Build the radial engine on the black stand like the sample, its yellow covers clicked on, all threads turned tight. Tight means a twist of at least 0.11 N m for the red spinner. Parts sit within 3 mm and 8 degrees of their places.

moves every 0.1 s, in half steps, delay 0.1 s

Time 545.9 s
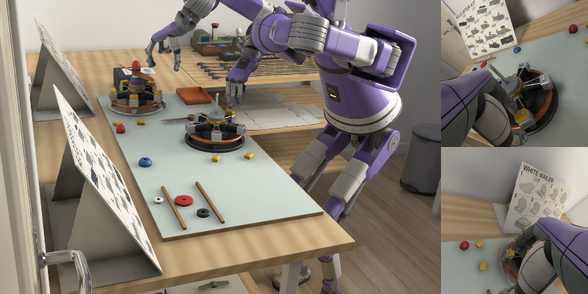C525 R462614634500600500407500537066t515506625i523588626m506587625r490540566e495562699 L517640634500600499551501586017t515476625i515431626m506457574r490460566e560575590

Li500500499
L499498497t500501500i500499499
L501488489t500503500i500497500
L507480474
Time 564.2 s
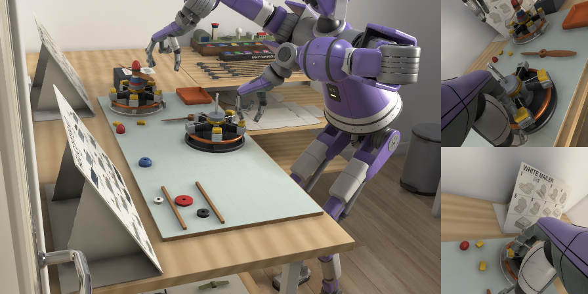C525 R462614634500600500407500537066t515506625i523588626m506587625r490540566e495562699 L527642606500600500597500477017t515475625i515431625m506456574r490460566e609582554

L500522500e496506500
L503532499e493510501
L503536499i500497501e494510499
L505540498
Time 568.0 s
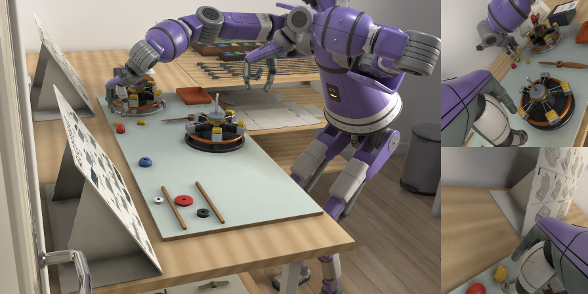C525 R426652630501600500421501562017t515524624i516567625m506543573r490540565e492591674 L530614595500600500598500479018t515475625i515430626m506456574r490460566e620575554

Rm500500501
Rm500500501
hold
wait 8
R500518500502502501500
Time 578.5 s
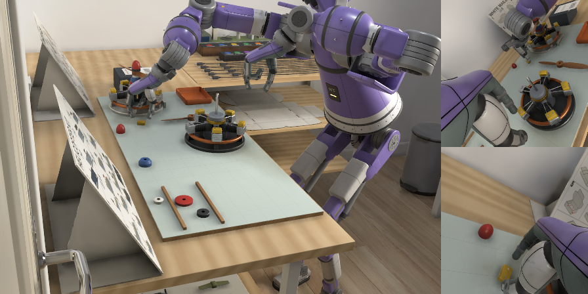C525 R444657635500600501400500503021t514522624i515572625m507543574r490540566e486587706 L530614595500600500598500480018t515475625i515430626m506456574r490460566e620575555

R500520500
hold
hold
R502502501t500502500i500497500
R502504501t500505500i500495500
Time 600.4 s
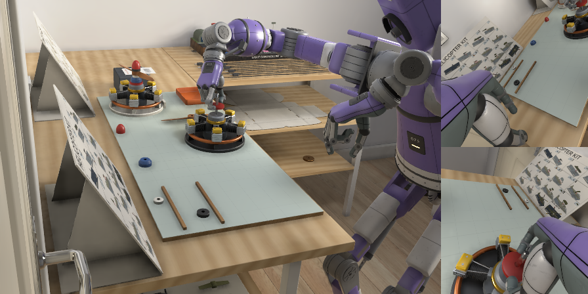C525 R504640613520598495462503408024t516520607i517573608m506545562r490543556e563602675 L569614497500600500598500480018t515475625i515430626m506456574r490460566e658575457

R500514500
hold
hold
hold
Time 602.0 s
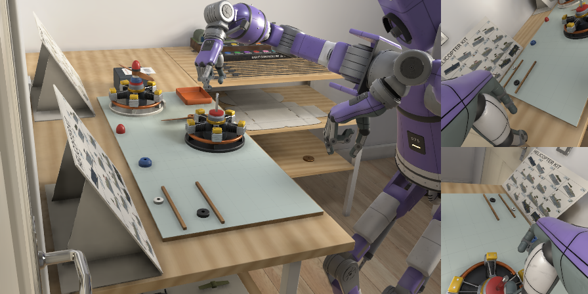C525 R501621610518598493450503413032t515514608i516580609m506543570r490541563e560601673 L569614497500600500598500480018t515475625i515430626m506456574r490460566e658575457

R442516443498550499500m500500503
R446532445497554501500
R448544449499556502500
R452546451499558502500
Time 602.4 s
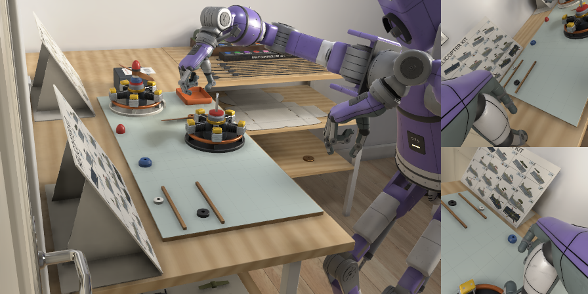C525 R489625598515598486422503438032t515514608i516580609m506543574r490540566e554598669 L569614497500600500598500480018t515475625i515430626m506456574r490460566e658575457

R455550453499558502500
R456552455501558503500
R458552456501558503500
R458554456499558502500
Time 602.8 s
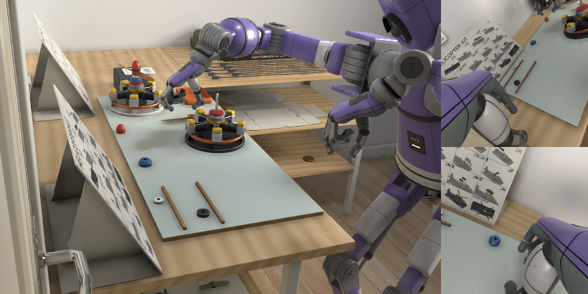C525 R478635589507598481403503475032t515514608i516580609m506543574r490541566e547597663 L569614497500600500598500480018t515475625i515430626m506456574r490460566e658575457

R456554455500556504500e452494442
R453556452501556503500e446494427
R453558452501556503500e445496413
R452560451501554503500
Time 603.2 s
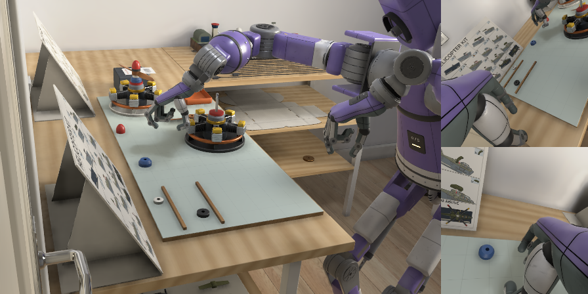C525 R469646579498598480401502516032t515514608i516580609m506543574r490541566e537596651 L569614498500600500598500480018t515475625i515430626m506456574r490460566e658574457

R453554449501546503500
R453550452500538500500
R464536462500526500500
R477518476501514503500
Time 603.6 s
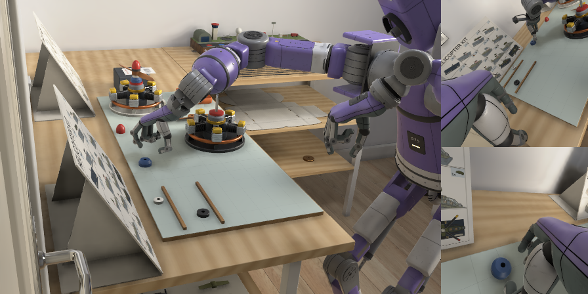C525 R458657569492598481411501546032t515514608i516580609m506543574r490541566e527598630 L569614497500600500598500480018t515475625i515430626m506456574r490460566e658575457

R488508489501508503500
hold
hold
hold
R499516502500498500500t500501500i500498500
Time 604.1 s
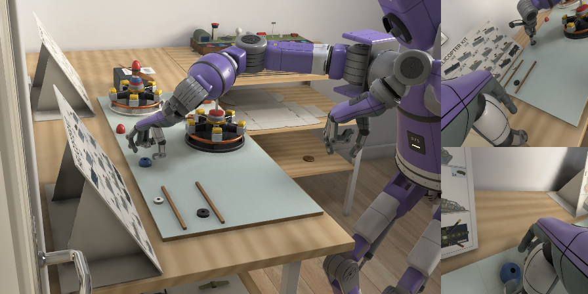C525 R456658566490598482414500550032t515514608i516580609m506543574r490541566e526599624 L569614497500600500598500480018t515475625i515430626m506456574r490460566e658575457

R497532501t501505499i501495499m500500499r500500499
R497538501501498498500t500501500i500499500m500500501r500499500
R498532499t500504499i500496499m500500499r500500499
R500520500t500500498i500501499m500500501r500500501
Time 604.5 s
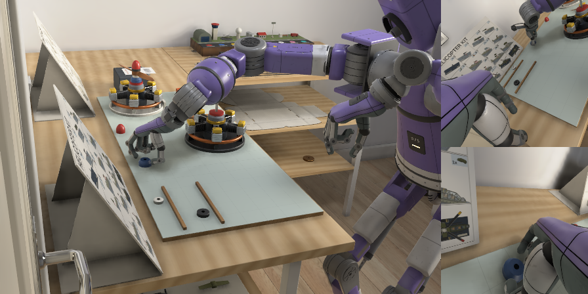C525 R456664566490598482413500549028t516517608i516576608m506543574r490540565e526602623 L569614497500600500598500480018t515475625i515430626m506456574r490460566e658575457

Rt500500499
hold
hold
R501504503t501503500i500497500
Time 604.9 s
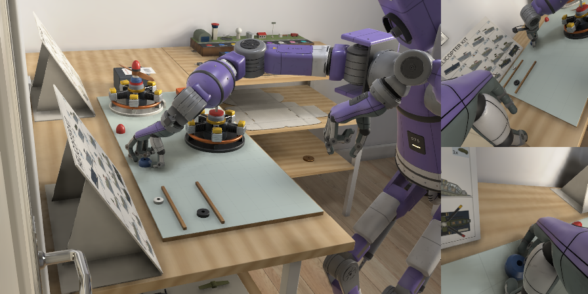C525 R456666566490598482413500549028t516517607i516577607m506543573r490540566e526602623 L569614497500600500598500480018t515475625i515430626m506456574r490460566e658575457

R501502503t501505500i500495501
Rt501505500
Ri501495500
Rt500497500i501495500
Ri501494500
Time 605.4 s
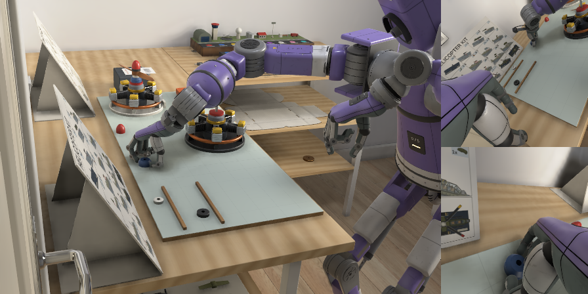C525 R456665567490598483413500549021t517521607i517572608m506543573r490540566e526602623 L569614497500600500598500480018t515475625i515430626m506456574r490460566e658575457

Ri500495500
R500500500t500503499i500497498m500501500r500500499
R502486501t500509498i501494497m500500497r500500497e502486505
R504466505t501512497i502491495
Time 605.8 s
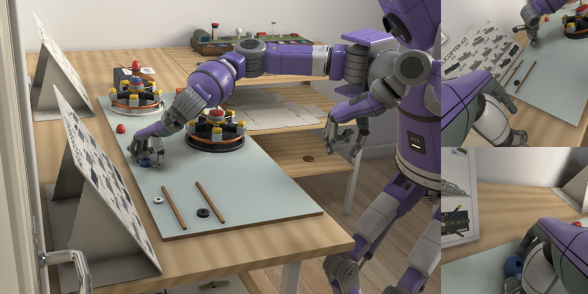C525 R456665567490598483413500549022t516519607i517567608m506543573r490540566e526602623 L569614497500600500598500480018t515475625i515430626m506456574r490460566e658575457

R521440520499502502500m500500497r500500497
R540426540500504500500t501511497i502488495m500500497r500500497
R557420558500504500500m500500497r500500497
R568422567499506497500m500500497r500500497
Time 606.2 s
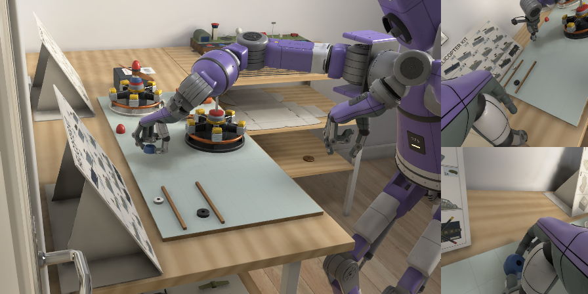C525 R460654571490598482414500550019t518522607i517568608m506544570r490540562e528598630 L569614497500600500598500480018t515475625i515430626m506456574r490460566e658575457

R575426575499506497500
R577430576501506498500t499510496m500500497r500501497
R581432581501508498500
R579438580501508498500
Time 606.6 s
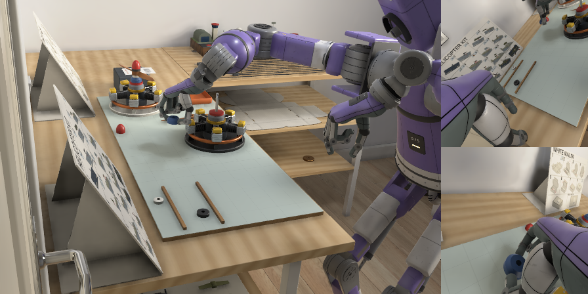C525 R475639586489598482416500554019t518523607i517568608m506544566r490541559e536595649 L569614497500600500598500480018t515475625i515430626m506456574r490460566e658575457

R584442584501508498500m500501498r500501498
R583450582501506498500
R579464577501504498500
R568482567501504498500e559524550 Le500500500
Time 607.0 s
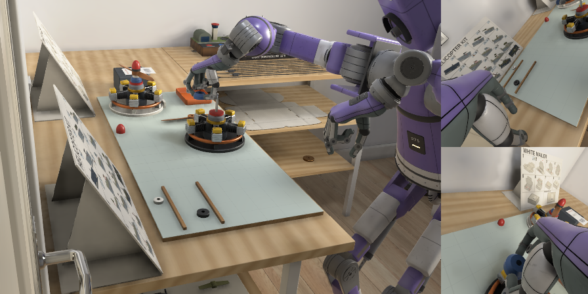C525 R492627603488598483419500558019t517523607i517568608m506545564r490542556e548596664 L569614497500600500598500480018t515475625i515430626m506456574r490460566e658575457

R544504545e543522530
R524516522e525516516
R509514509
R502506501501500498500
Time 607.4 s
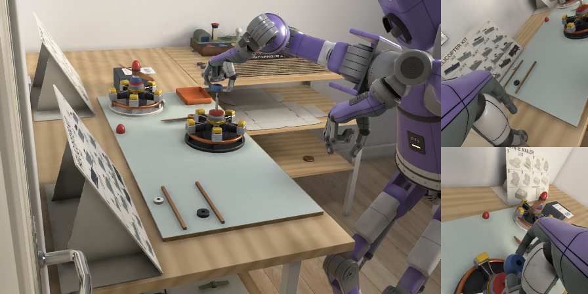C525 R503626613488598483420500560019t517523607i517568608m506545563r490542556e558601672 L569614497500600500598500480018t515475625i515430626m506456574r490460566e658575457

R500500500
R500500500
R500500500503500499500
R500504500508502498500
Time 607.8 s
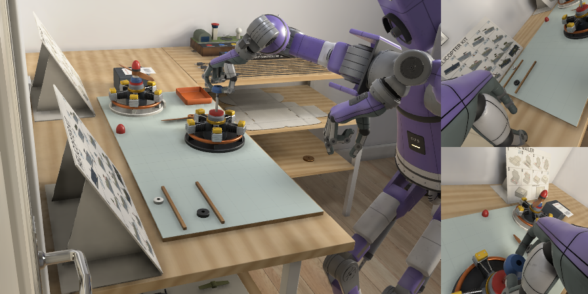C525 R503627613488598484420501560019t517523607i517568608m506545563r490542556e558601672 L569614497500600500598500480018t515475625i515430626m506456574r490460566e658575457

R497506501514502496500
R498510499511500497500
R498512499
R500512500
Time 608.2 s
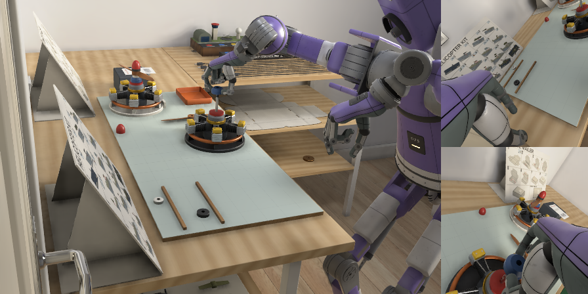C525 R503628613490599491420498560019t517523607i517568608m506545563r490542556e556599670 L569614497500600500598500480018t515475625i515430626m506456574r490460566e658575457

R500510500
R500506500
hold
hold
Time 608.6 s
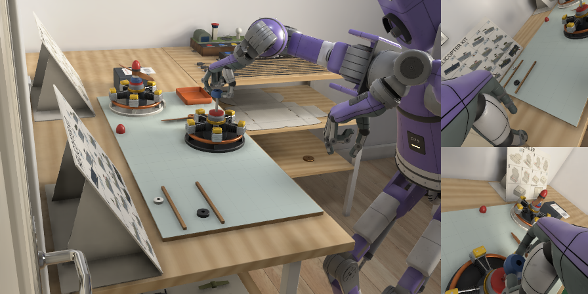C525 R503630613491599491420498560019t517523607i517568608m506545563r490542556e556600670 L569614497500600500598500480018t515475625i515430626m506456574r490460566e658575457

R500506500
R500512500
R500512500
hold
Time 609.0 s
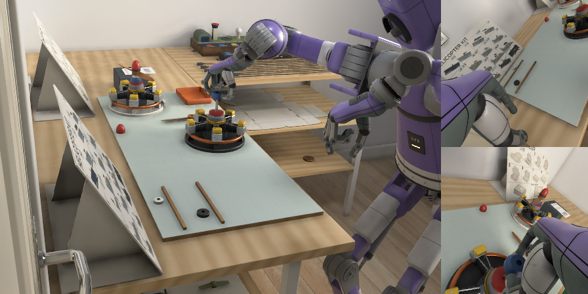C525 R503632613491599491420498560019t517523607i517568608m506545563r490542556e556600671 L569614497500600500598500480018t515475625i515430626m506456574r490460566e658575457

hold
hold
R500512500
R500526500
R502540501
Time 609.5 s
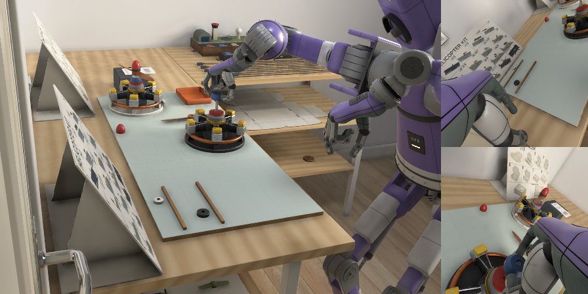C525 R503633613490599491420498560019t517523607i517568608m506545563r490542556e557600671 L569614497500600500598500480018t515475625i515430626m506456574r490460566e658575457

R500546500
R500538500
R500524500
R500510500t498510496m500500499r500501500
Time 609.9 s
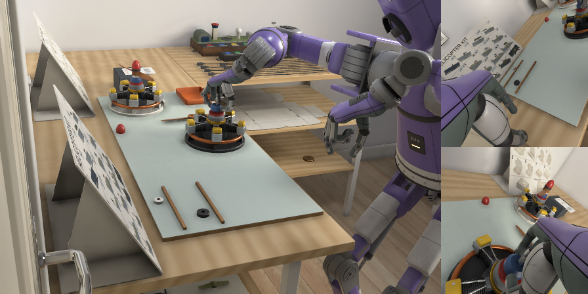C525 R503641613491599491420498560019t517523607i517568608m506545563r490542556e558600672 L569614497500600500598500480018t515475625i515430626m506456574r490460566e658575457

hold
hold
Rt499505499i501493498
R500500500t501500500i500499500m500500501r500499500
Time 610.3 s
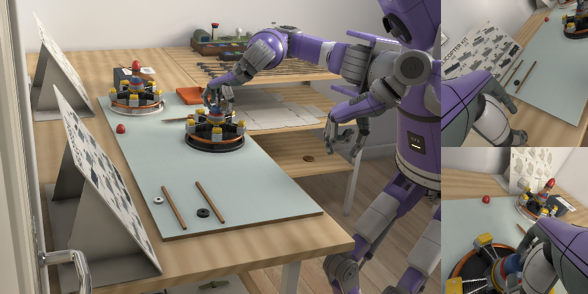C525 R503642613490599491420498560019t517523607i517569608m506545563r490543556e558600672 L569614497500600500598500480018t515475625i515430626m506456574r490460566e658575457

Rt501499500i500501500
Rt501498500i500502500
Rt500497500i500502500
R500498500t499497500i499503500
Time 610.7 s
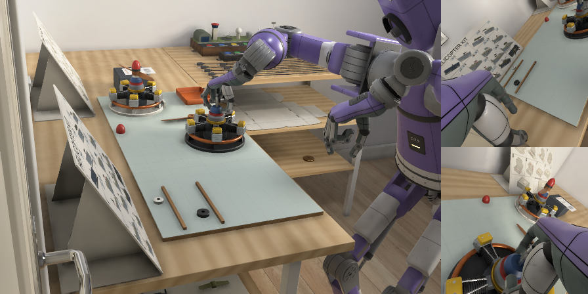C525 R503642613490599491420498560021t517521607i517571609m506545563r490542556e558600672 L569614497500600500598500480018t515475625i515430626m506456574r490460566e658575457

R500482500t498495500i499506499m500499504r500499504
R500460500t499497500m500500506r500499505
R500436500m500500506r500498506
R497422496500502500500m500500506r500499506
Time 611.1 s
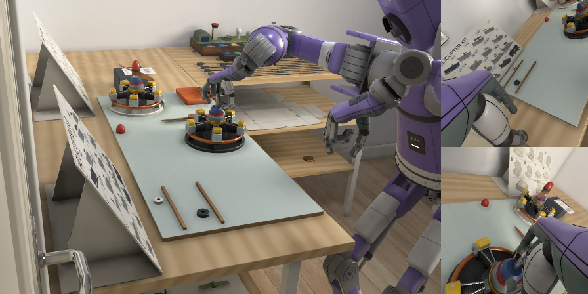C525 R503637613490599491420498560029t516517607i516576608m506544568r490541560e557600671 L569614497500600500598500480018t515475625i515430626m506456574r490460566e658575457

R491436475t500501500m500499505
R481456447500504500500r500500503
R469486415500506500500
R464512391497508501500m500500501e422468409
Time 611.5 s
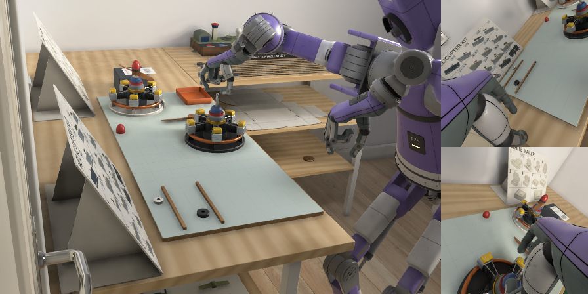C525 R500625606490599491422498562028t516517607i516577608m506543574r490540565e550597666 L569614498500600500598500480018t515475625i515430626m506456574r490460566e658575457

R459532379497510501500e423470394
R459540379496512503500e432476390
R461548383498514504500
R462550386496512503500
